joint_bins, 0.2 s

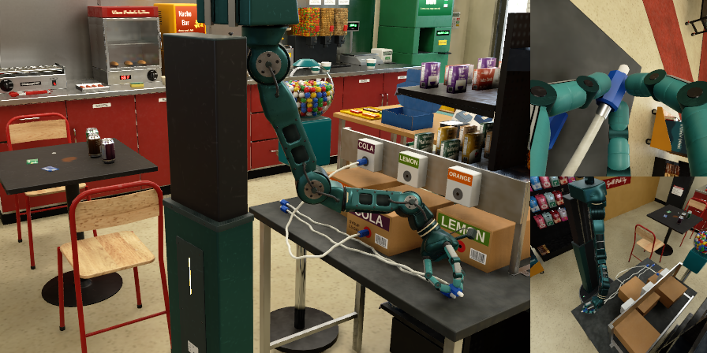R joints 41 15 71 -30 -47 135, 325 -429 56, -44 -71 -55, -88 21 43, 17, tips 0 -17 151, 13 8 150, -16 9 151. Torso joints 755. Base. Camera -854 -1047 739, 63 71 -31, 75 -66 0

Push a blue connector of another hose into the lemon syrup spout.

130 115 158 164 122 76 40 128 128 128 128 128 128 128 128 128 128 128 128 128
